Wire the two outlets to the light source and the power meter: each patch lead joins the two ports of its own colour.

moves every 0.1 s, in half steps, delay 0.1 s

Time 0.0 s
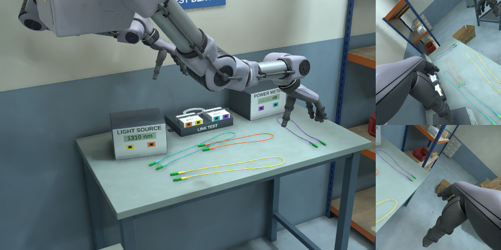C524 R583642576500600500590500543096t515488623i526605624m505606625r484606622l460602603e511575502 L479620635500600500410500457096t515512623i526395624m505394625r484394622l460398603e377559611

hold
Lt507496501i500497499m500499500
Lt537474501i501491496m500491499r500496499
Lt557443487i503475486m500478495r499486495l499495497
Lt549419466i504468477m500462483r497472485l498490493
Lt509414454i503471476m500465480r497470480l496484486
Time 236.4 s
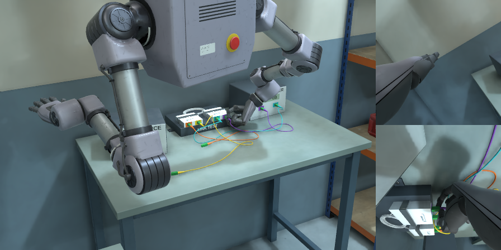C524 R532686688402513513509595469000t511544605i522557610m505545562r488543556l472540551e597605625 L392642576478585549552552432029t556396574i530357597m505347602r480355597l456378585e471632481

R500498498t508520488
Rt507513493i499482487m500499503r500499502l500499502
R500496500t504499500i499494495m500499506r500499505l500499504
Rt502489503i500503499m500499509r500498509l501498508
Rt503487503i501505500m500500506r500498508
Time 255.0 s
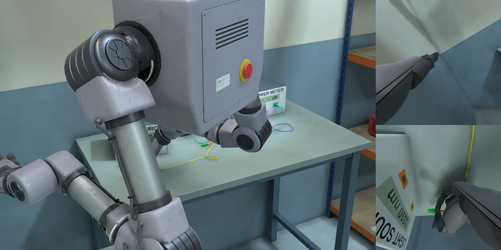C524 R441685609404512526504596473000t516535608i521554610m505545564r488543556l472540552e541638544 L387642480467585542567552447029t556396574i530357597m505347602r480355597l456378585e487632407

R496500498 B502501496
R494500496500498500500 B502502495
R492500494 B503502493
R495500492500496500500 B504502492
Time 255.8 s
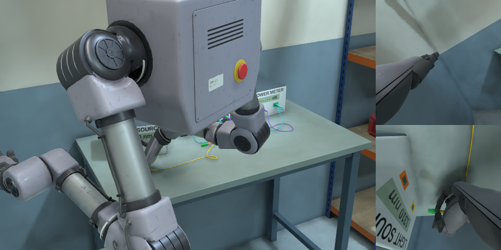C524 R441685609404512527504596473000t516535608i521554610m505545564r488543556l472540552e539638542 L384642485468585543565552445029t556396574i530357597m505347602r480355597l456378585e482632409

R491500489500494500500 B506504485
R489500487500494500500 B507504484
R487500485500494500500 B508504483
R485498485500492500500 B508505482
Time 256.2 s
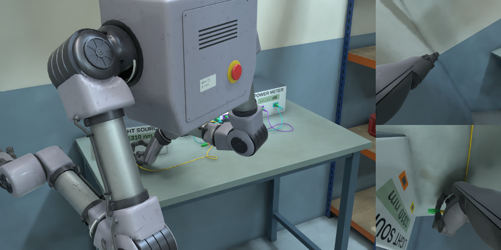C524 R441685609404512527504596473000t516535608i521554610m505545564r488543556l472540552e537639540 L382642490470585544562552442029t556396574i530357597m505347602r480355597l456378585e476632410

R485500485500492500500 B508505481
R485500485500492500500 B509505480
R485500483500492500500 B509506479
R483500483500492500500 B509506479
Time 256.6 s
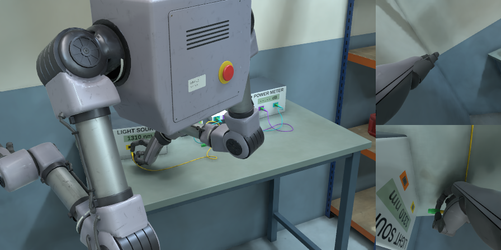C524 R441685609404512527504596473000t516535608i521554610m505545564r488543556l472540552e534639537 L379642498473585546559552438029t556396574i530357597m505347602r480355597l456378585e468632412

R483502479500492500500 B510506478
R483500481500492500500 B510506478
R483498483500490500500 B510506477
R483500481500490500500 B511506476
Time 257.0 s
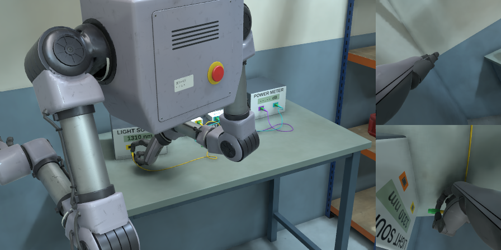C524 R441685609405512527504596473000t516535608i521554610m505545564r488543556l472540552e530640534 L375642506476585548555552435029t556396574i530357597m505347602r480355597l456378585e458632414

R483500481500492500500 B511506476
R481500481500492500500 B511506476
R481500479500490500500 B510506476
R481500481500490500500 B510506475
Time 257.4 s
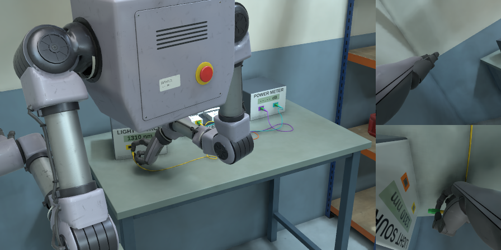C524 R442685609405512528504596473000t516535608i521554610m505545564r488543556l472540552e526640531 L372642516479585549550552431029t556396574i530357597m505347602r480355597l456378585e449632418

R483500481500490500500 B511507475
R483500479500490500500 B511507475
R479500481500490500500 B511506476
R481502479498490500500 B511506476
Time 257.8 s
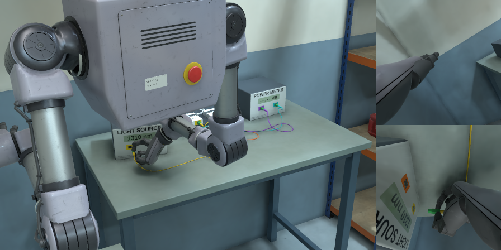C524 R442685610405512528504596473000t516535608i521554610m505545564r488543556l472540552e521640528 L370642526483585551544552427029t556396574i530357597m505347602r480355597l456378585e439632423

R483500481500492500500 B510506476
R483500481500492500500 B510506476
R483500481500490500500 B510506477
R483500483500490500500 B510506478
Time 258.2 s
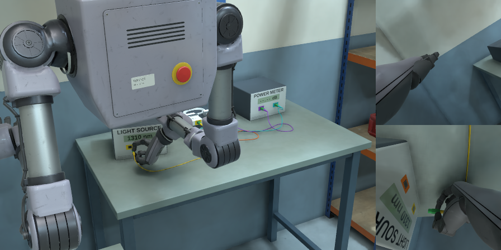C524 R443685609405512528504596473000t516535608i521554610m505545564r488543556l472540552e516641526 L369642536487585552539552424029t556396574i530357597m505347602r480355597l456378585e430632428

R483500483500492500500 B510506478
R483500483500492500500 B509506479
R485500483500492500500 B509505480
R485500485500492500500 B509505481
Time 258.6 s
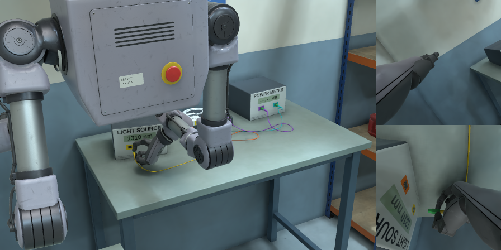C524 R443685610405512528504596473000t516535608i521554610m505545564r488543556l472540552e512641524 L368642545490585552534552422029t556396574i530357597m505347602r480355597l456378585e422632433

R487500485500492500500 B508505481
R487500487500494500500 B507505483
R489500485500494500500 B507504484
R489500487500494500500 B507504485
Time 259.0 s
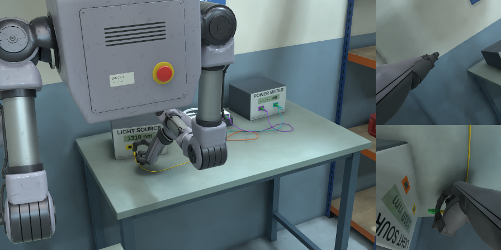C524 R443685610405512528504596473000t516535608i521554610m505545564r488543556l472540552e508641523 L368642553493585553529552420029t556396574i530357597m505347602r480355597l456378585e416632438

R491498491500494500500 B506503486
R491500489 B506503487
R491500491500496500500 B505503488
R491500491500496500500 B504503490
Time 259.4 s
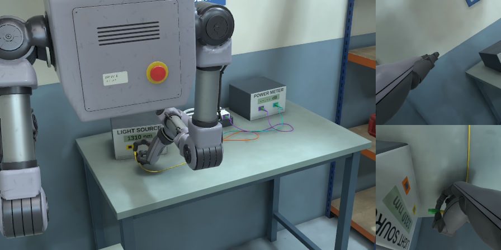C524 R444685610405512529504596473000t516535608i521554610m505545564r488543556l472540552e505641522 L369642559496585553526552419029t556396574i530357597m505347602r480355597l456378585e411632442

R494500494500496500500 B504503491
R496500494 B503502493
R496500496500498500500 B503501494
R496500496 B502501496
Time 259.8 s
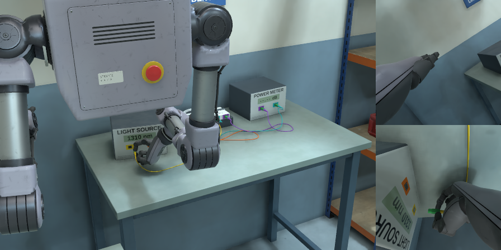C524 R444685610405512529504596473000t516535608i521554610m505545564r488543556l472540552e503641522 L369642563497585553524552418029t556396574i530357597m505347602r480355597l456378585e408632445

R498500498500498500500 B501501497
hold
hold
R500500500
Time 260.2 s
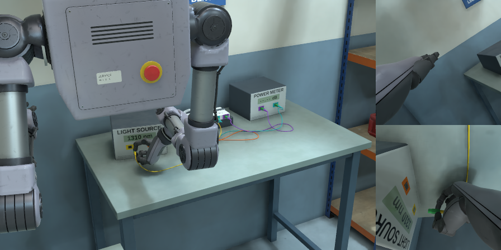C524 R444685610405512529504596473000t516535608i521554610m505545564r488543556l472540552e502640522 L369642564498585553523552418029t556396574i530357597m505347602r480355597l456378585e407632446

hold
hold
hold
hold
hold
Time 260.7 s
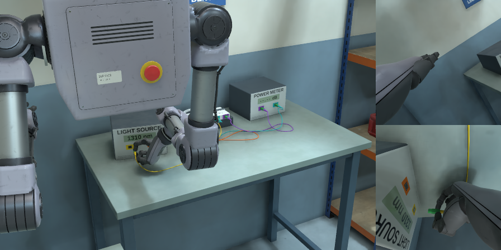C524 R444685610405512529504596473000t516535608i521554610m505545564r488543556l472540552e502640522 L369642564498585553523552418029t556396574i530357597m505347602r480355597l456378585e407632446

L511506517500506502500
L524514540498516502500
L542524571496534504500
L554532594496550508500
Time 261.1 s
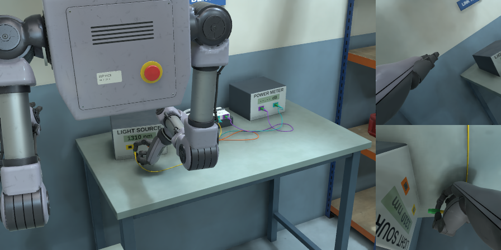C524 R444685610405512529504596473000t516535608i521554610m505545564r488543556l472540552e502640522 L373645570501585552515552416029t556396574i530357597m505347602r480355597l456378585e409634451

L558534600494560508500
L558532596494564508500
L554532592493566510500
L553532587493566510500
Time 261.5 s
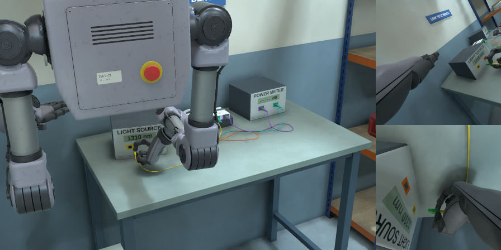C524 R444685610405512529504596473000t516535608i521554610m505545564r488543556l472540552e502640522 L386652590517588544473547416029t556396574i530357597m505347602r480355597l456378585e404640475

L553532587492566507500
L553532587492566507500
L554532592494564508500
L553532587494558508500
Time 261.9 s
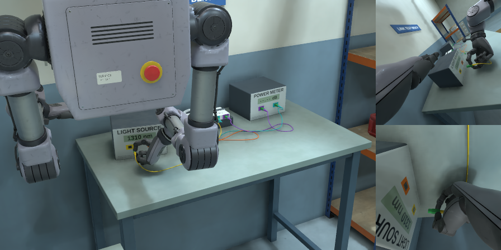C524 R444685610405512529504596473000t516535608i521554610m505545564r488543556l472540552e502640522 L398660609529592527433540437029t556396574i530357597m505347602r480355597l456378585e399638506

L553534581496550508500
L544532569498536506500
L531538544498524504500
L517542523498514502500
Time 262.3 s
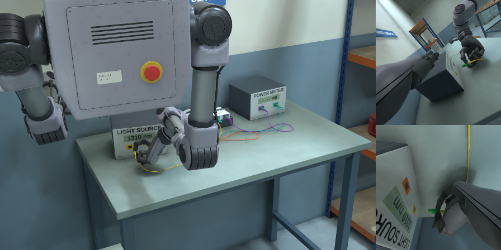C524 R444685610405512529504596473000t516535608i521554610m505545564r488543556l472540552e502640522 L409667625531594514414534463029t556396574i530357597m505347602r480355597l456378585e398624535

L506536506498506502500
L500530502
L500528500
L500530498
